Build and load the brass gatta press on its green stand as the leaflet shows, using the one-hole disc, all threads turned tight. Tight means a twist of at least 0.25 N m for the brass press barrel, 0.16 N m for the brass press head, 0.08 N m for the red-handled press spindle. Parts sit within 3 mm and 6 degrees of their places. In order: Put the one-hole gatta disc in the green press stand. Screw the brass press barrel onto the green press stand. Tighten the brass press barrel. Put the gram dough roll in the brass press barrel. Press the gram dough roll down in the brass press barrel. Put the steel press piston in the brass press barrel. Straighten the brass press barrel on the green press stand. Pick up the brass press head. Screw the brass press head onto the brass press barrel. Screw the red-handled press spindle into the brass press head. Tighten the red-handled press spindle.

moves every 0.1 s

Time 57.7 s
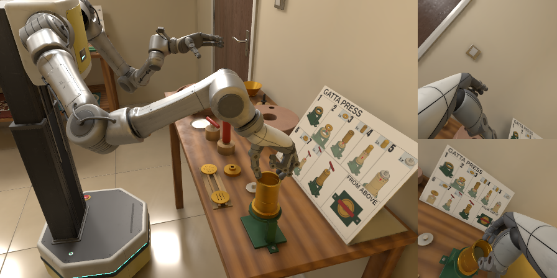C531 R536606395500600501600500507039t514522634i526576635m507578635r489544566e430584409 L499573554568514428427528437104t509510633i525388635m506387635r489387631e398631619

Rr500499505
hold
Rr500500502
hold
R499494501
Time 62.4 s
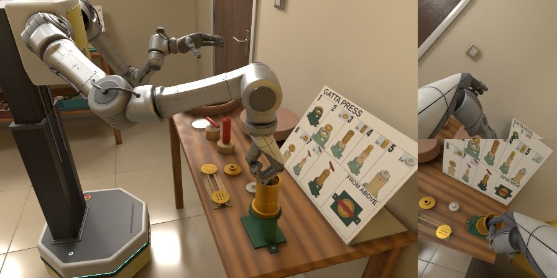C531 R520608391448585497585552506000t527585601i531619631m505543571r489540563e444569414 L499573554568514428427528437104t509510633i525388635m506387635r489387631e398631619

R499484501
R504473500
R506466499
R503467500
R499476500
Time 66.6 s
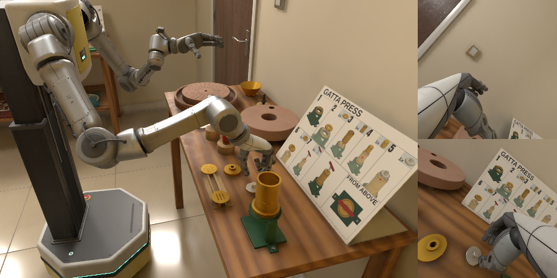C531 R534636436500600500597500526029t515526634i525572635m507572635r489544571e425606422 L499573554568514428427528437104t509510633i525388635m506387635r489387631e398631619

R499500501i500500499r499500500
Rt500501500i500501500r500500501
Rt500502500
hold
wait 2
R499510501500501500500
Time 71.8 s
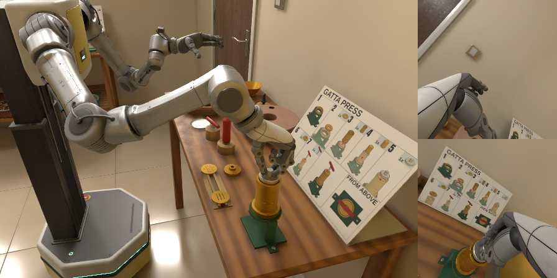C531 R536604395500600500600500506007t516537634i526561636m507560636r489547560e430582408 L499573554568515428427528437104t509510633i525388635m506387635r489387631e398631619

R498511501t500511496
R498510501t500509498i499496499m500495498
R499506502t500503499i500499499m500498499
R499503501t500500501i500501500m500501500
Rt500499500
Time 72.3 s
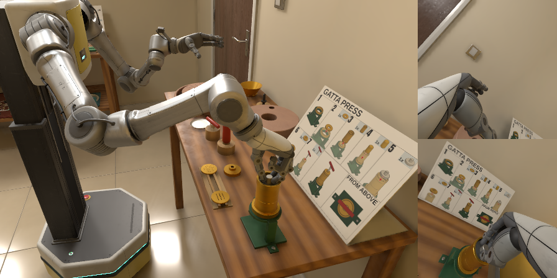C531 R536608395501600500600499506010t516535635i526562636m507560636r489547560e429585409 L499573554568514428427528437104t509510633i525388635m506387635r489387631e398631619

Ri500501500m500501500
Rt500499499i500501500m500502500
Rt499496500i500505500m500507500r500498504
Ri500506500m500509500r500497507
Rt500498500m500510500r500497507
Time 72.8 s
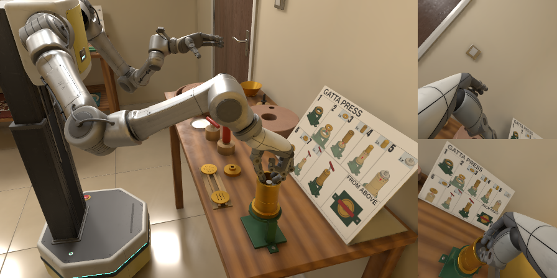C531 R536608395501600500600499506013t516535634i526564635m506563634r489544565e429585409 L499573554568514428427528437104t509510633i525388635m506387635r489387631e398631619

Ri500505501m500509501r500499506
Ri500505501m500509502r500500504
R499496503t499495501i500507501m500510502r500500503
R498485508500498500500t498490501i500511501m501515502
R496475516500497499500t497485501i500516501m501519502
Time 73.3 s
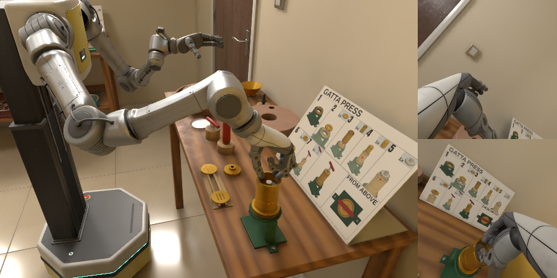C531 R535605396501600500600499508029t515530634i525572636m507576635r489544571e429584408 L499573554568515428427528437104t509510633i525388635m506387635r489387631e398631619

R493478526497495494500t498485500i500517500
R489490534494493489500t498490499i500510499m500506500
R487500538493492486500t499492500i501507500m499504500e475532503
R487504538493492485500t499492500i501506500m499505500e474535506
R487511538493492485500t498490500i500508500m500508500e473536509
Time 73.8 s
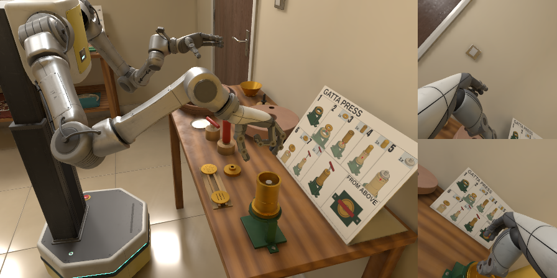C531 R531602413523597490596480521059t512513634i526589635m506589635r489544571e419595408 L499573554568514428427528437104t509510633i525388635m506387635r489387631e398631619

R487518539493492486500i500507500m500507500e473536512
R488525540495491490500e477533515
R489531541498491495500t500499500
R490533541500491500500
R490532539501491505500
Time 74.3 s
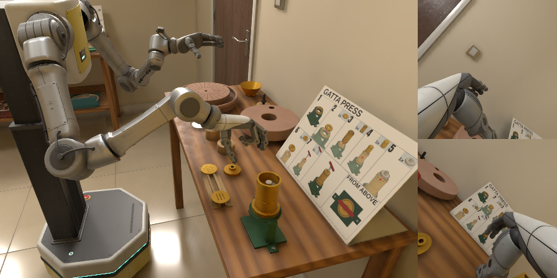C531 R526617433535593490589471536070t512508634i526594635m507594635r489544571e408610414 L499573554568514428427528437104t509510633i525388635m506387635r489387631e398631619

R491530538503492511500
R493528536504492515500
R494527536504492516500
R493527535504492516500
R493525532503493515500
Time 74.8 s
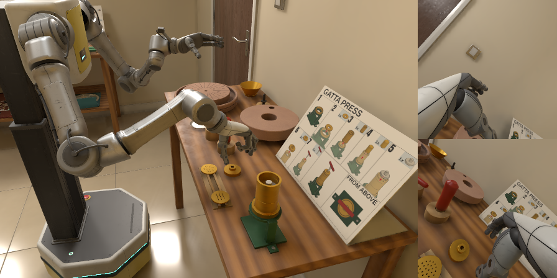C531 R521632451510599498588492548070t512508634i526594635m507594635r489544571e413610418 L499573554568515428428528437104t509510633i525388635m506387635r489387631e398631619

R494521527503494513500
R496514520502495508500
R497508513501497503500
R497503507
hold
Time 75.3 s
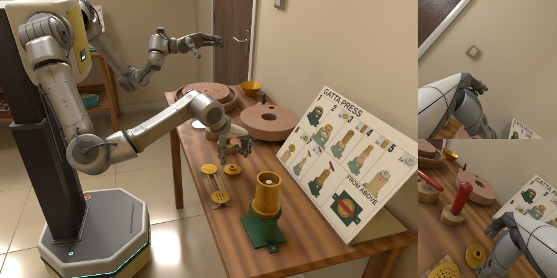C531 R519638459500600500585500552070t512508634i526594635m507594635r489544571e418611421 L499573554568514428427528437104t509510633i525388635m506387635r489387631e398631619

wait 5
R499499500
hold
hold
hold
R498510500
R498520499499499500500
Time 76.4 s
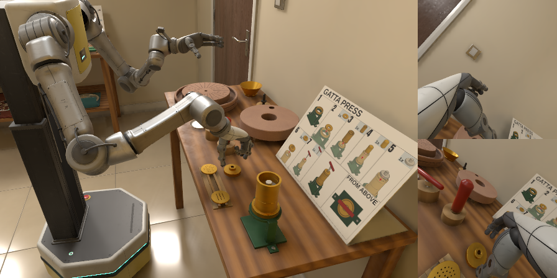C531 R519641459500600500585500553070t512508634i526594635m507594635r489544571e417611421 L499573554568514428427528437104t509510633i525388635m506387635r489387631e398631619

R498523500
R499518500t500501500i500498500m500498500
R499516501t501505500i500495500m500495500
R498513501t501508500i500492500m500491500
R498507501t502510500i500490500m500490500
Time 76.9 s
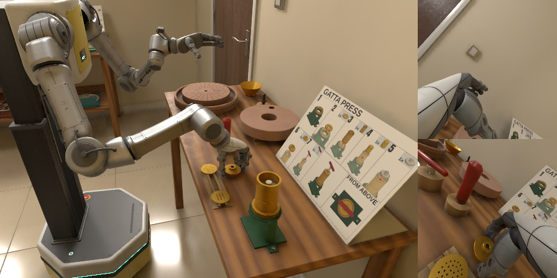C531 R519651458500600500585500553058t512513634i526588635m507588636r489544571e415614423 L499573554568515428427528437104t509510633i525388635m506387635r489387631e398631619

R499502500t500504500i500497500m500497500
Rt501517498i499492499m500492498r500500498
Rt502531493i498485498m500486496r500500497
Rt504540488i498480496m500481494r500500497
Rt503537490i498481497r500500497
Rt503536490i498479496m500480495r500500497
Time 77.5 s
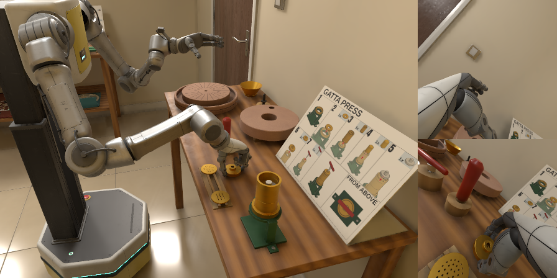C531 R519651458500600500585500553051t513518634i526585635m507585635r489544568e415614423 L499573554568515428427528437104t509510633i525388635m506387635r489387631e398631619

Rt502532492i498481497m500482496r500500497
R499496500t501525494i498486498m500486497r500501497
R501483493500502500500t501520497i498489499m500489498r500501497
R503469485500503500500t500515497i498491499m500491498r500501497e507490493
R505459475500505499500t500513498i499492499m500493498r500501497
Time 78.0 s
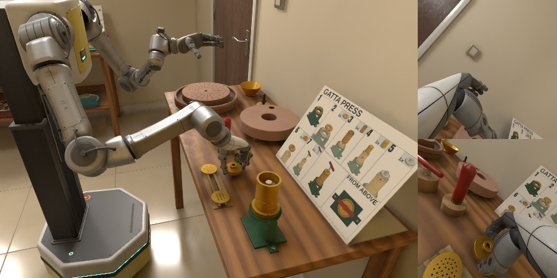C531 R520645455500600500586500551052t513517634i526585636m507584635r489545563e416612421 L499573554568515428427528437104t509510633i525388635m506387635r489387631e398631619

R506457468500506500500t500512498i499493499
R508456464500507500500t501514498r500501499
R509457463500507500500t501520497i499490499m500491498r500501499
R508458464500507500500t501523496i499489499m500489498
R508458464500507500500t502524495i498488498
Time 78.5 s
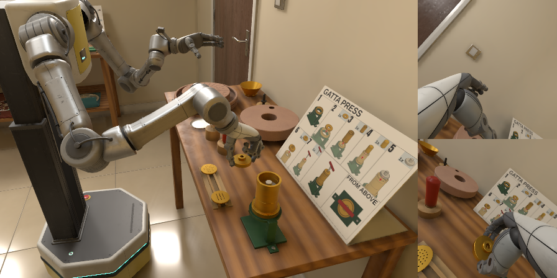C531 R525625437500600500591500541052t513517634i526584636m507584635r489546560e420601413 L499573554568515428427528437104t509510633i525388635m506387635r489387631e398631619

R508458464500507500500t501523495
R508458463500507500500t501522496i498489498
R508459462499508500500t501521496
R508462461499508500500t501520497m500490498
R509471457499509499500t501520497i499490499
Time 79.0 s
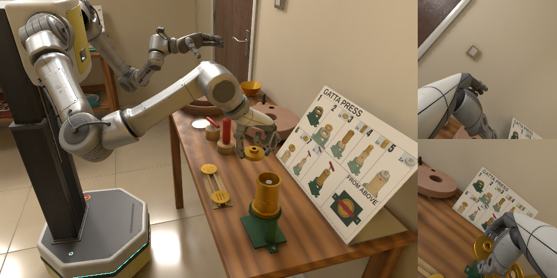C531 R530605417500600500596500528051t513517634i526584635m507584636r489546560e426588408 L499573554568515428427528437104t509510633i525388635m506387635r489387631e398631619

R510482453499509499500t501520497
R509491455499508500500t501520497
R508496462500507500500t501520497
R505500475499505499500t501519497
R503501486499503499500t501519497
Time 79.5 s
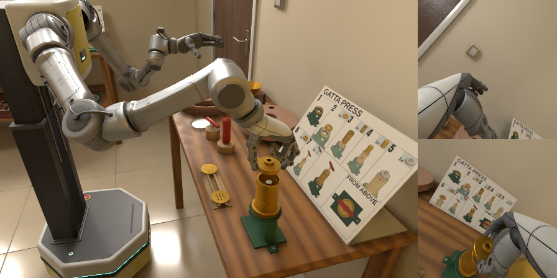C531 R535601396500600501599500515052t513517634i526584636m507584636r489546560e430580407 L499573554568515428427528437104t509510633i525388635m506387635r489387631e398631619

R500501494t501519497m500491498
R499499499499501500500t501519497
Rt501519497
Rt501519497
Rt501519497
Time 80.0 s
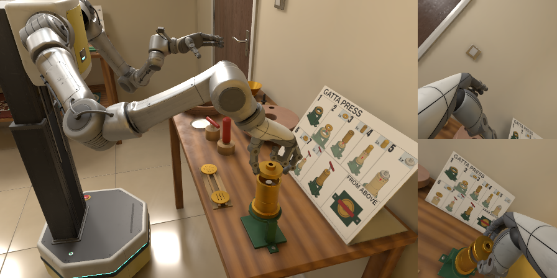C531 R536602394500600500599500514052t513517634i526584636m507584636r489546560e430579407 L499573554568515428427528437104t509510633i525388635m506387635r489387631e398631619

Rt501519497
Rt501519497
Rt501519497
Rt501519497
Rt501519497
Rt501519497
R498497502t501519497
Rt501519497
Rt501519497
Rt501519497
Rt501519497
R498500501t501519497
R498505500501500499500t501519497
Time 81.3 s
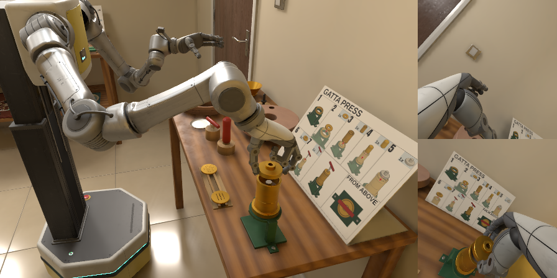C531 R536602395500600500599500514052t513517634i526584636m507584636r489546560e430580407 L499573554568514428427528437104t509510633i525388635m506387635r489387631e398631619

R498509500t501519497i498490498
R498509501t501519497
R498506501500512500500t501519497
R498501501500532501500t502520497e500517509
R498499501500547501500t502520496m500489497
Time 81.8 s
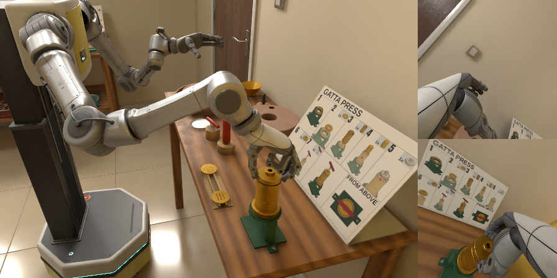C531 R536606394500600501599500485051t513517634i526585635m507585636r489546560e429585408 L499573554568515428428528437104t509510633i525388635m506387635r489387631e398632619

R498499501500553500500t502521496i498488498
R498499501499554500500t502521496
R498499501499554501500t502521496
R498498501499543501500t502521496
R498498501499523500500t502522496
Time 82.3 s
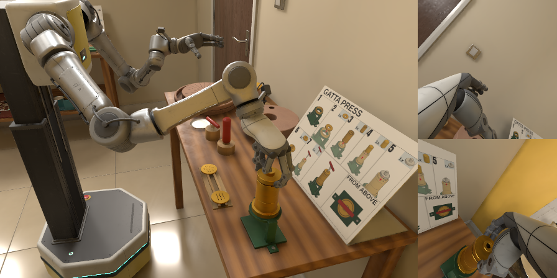C531 R536606394501600501555500416051t513517634i526584635m507584635r489546560e438590420 L500573554568515428427528437104t509510633i525388635m506387635r489387631e398632619

Rt502522496
Rt502522496m500489497
Rt502522496
R498498501t501522496
Rt501522496
Rt501522496
Rt501522496
Rt501511499i499494500m500494499
Rt500499500i500499500m500499500
R498497501i500501500m500501500
hold
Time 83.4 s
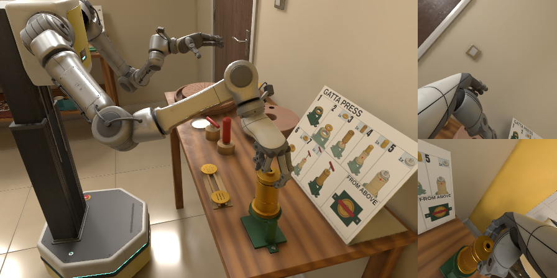C531 R535606394501600500553500415054t513515634i526586635m507586636r489546560e439590421 L499573554568514428427528437104t509510633i525388635m506387635r489387631e398632619

R497499503497500498500t500499500i500501500m500501500
R496502506491500495500i500501500m500501500
R491505507486500492500t499495500i500505500m500505500r500500501
R483507505484500491500t499493500i499508500m500509500r500498505
R473506505488500492500t498490500i499511500m500512499r500497507
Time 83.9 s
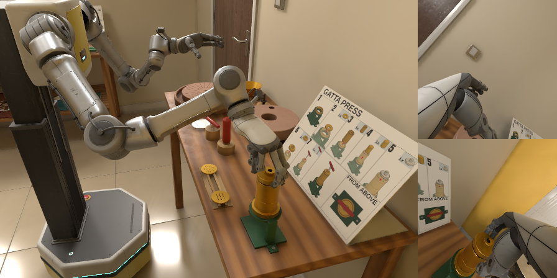C531 R533608395511598484552480417066t512511634i527594635m507591636r489546561e432597419 L499573554568515428427528437104t509510633i525388635m506387635r489387631e398632619

R463503510494500496500t498490500i498512499m500511499r500497507
R466500521m500506500r500499506e477514496
R479499536m500501500r500500504e493511506
R498500542i501496501e511507515
R518501540i503493502m500499500
